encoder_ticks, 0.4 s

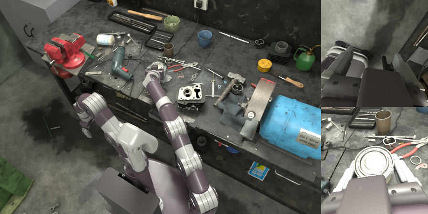R joints -56 56 -13 49 136 -38 -128, 536 351 695, 78 40 -49, 46 -89 1, 77. L joints 80 26 3 111 0 40 22, 128 561 461, 0 0 -100, 98 21 0, 94. Torso joints 408. Camera -277 -301 1763, 45 37 -81, 54 -84 -8
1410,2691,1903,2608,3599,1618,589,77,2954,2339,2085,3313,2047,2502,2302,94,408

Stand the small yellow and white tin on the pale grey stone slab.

1415,2711,1912,2599,3582,1641,608,67,2954,2339,2085,3312,2047,2503,2302,94,408
